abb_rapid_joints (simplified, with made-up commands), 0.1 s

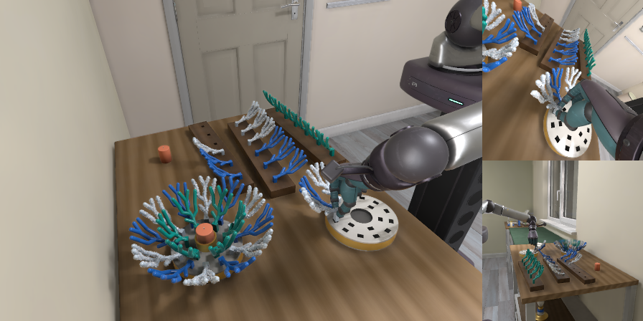R joints -75 86 -72 86 45 73 104, 490 159 61, 7 -3 -100, -18 -98 2, 0, tips 15 38 124, 16 59 125, 6 45 62, -10 42 56, -22 42 51. Torso joints 730. Base. Camera 810 531 508, -25 -78 -57, -94 34 -6
MoveAbsJ [-74.7,86.1,-72.4,86.3,44.7,73.3,103.6], v10, fine, tool0;
g_MoveTo 0.0;
Set_thumb [14.9,37.7,123.9];
Set_index [15.7,58.6,125.1];
Set_middle [6.4,45.0,62.5];
Set_ring [-9.9,42.1,55.9];
Set_little [-21.9,42.1,50.7];
Set_torso [730.3];
Set_base [0.0,0.0,0.0];

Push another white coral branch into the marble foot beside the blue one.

MoveAbsJ [-74.6,86.6,-71.9,86.1,45.1,72.7,103.8], v30, fine, tool0;
Set_thumb [16.1,50.7,119.6];
Set_index [17.9,44.8,120.2];
Set_middle [6.3,45.2,63.2];
Set_ring [-10.4,41.6,56.6];
Set_little [-21.4,41.7,50.9];
Set_base [-0.2,0.0,0.0];
